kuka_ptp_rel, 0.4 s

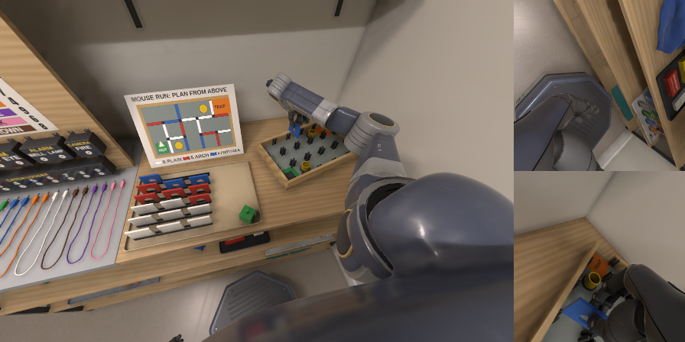R joints 43 81 -83 59 40 -96 98, 597 -451 988, 2 -3 -100, 8 -100 4, 4, tips 15 36 124, 24 55 126, 6 55 126, -10 40 64, -21 39 58. L joints 1 -24 61 66 54 -98 -1, 99 251 686, 6 -99 -14, -40 -15 90, 96, tips 15 12 123, 21 -106 124, 4 -106 125, -13 -107 122, -28 -104 102. Torso joints 612. Base. Head -25 52. Camera 101 -32 1466, 55 -26 -79, -42 -91 0

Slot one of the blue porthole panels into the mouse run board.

R: PTP_REL {A1 -0.21, A2 -0.99, A3 -0.41, A4 -0.51, A5 -0.63, A6 0.81, A7 0.04}
R: GRIP(0.0)
L: PTP_REL {A1 -0.12, A2 0.05, A3 0.11, A4 -0.08, A5 -0.03, A6 0.00, A7 0.01}
